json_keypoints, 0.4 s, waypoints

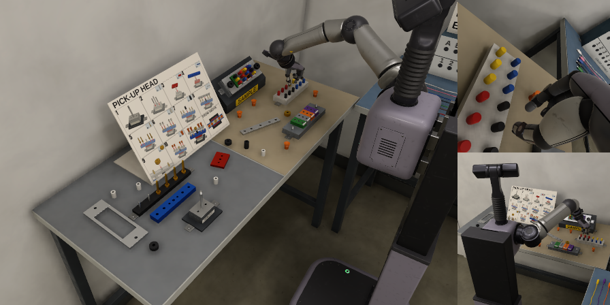R 521 -387 934, -1 0 -100, -45 -89 0, 9, tips 13 24 104, 13 55 105, 5 36 62, -8 34 56. Base. Camera -48 1016 1833, 40 -64 -65, -85 -53 0
{"arm": {"points": [521.2, -386.7, 1053.9, 527.1, -373.7, 933.9, 514.1, -399.5, 934.0], "thumb": [12.9, 24.1, 104.2], "index": [12.8, 54.9, 105.3], "middle": [5.3, 36.4, 62.2], "ring": [-8.3, 33.8, 55.7]}, "base": [0.0, 0.0, 0.000]}

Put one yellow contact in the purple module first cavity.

{"arm": {"points": [555.6, -441.2, 1044.7, 557.4, -426.6, 924.7, 554.6, -455.6, 924.7], "thumb": [12.9, 23.9, 104.3], "index": [12.6, 55.3, 105.4], "middle": [4.7, 36.3, 62.3], "ring": [-8.3, 34.1, 55.5]}, "base": [-0.1, -0.1, 0.000]}
